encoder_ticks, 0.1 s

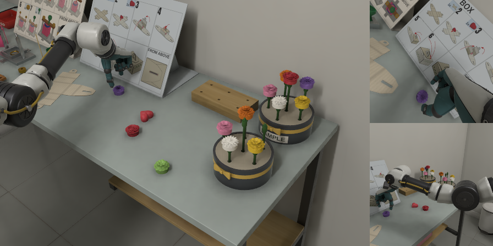R joints 59 -5 47 -2 -64 -1, 727 -174 58, 0 0 -100, 100 8 0, 37, tips 15 11 124, 15 82 125, 7 44 74, -10 40 66, -21 39 60. Torso joints 302. Base. Camera -220 -827 725, 72 32 -61, 37 -93 -5
2716,1993,2577,2025,1319,2031,37,15,11,124,15,82,125,7,44,74,-10,40,66,-21,39,60,302,0,0,2048

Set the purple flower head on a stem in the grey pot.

2719,1995,2573,2027,1321,2030,38,15,10,124,15,83,125,7,44,75,-10,40,66,-21,39,60,302,0,0,2048
